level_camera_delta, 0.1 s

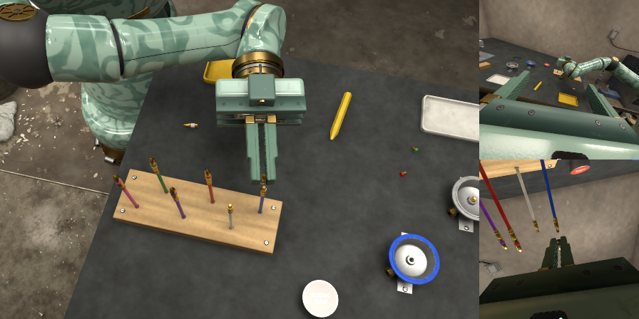R 29 477 190, 3 5 -100, 100 3 3, 7. L 151 386 624, -18 10 -98, -98 -6 18, 110. Camera 627, 0 92 40, 100 0 0

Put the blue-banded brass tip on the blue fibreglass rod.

R502505499494499495498 L500500500
